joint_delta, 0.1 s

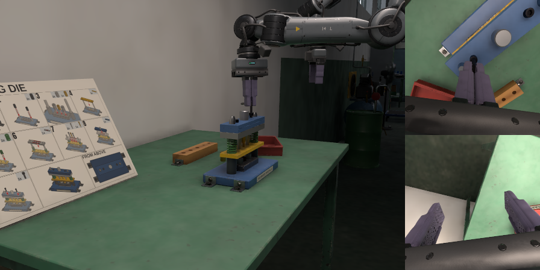R joints 48 73 -84 133 -71 -32 144, 245 -306 1091, 0 0 -100, 0 100 0, 94. L joints 24 1 -11 73 -15 -100 -52, 552 193 1049, -3 14 -99, 97 23 0, 5. Torso joints 702. Base. Camera 650 1328 1160, 3 -98 -18, -100 -3 0

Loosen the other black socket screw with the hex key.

L474468594538481512447495 B500500500
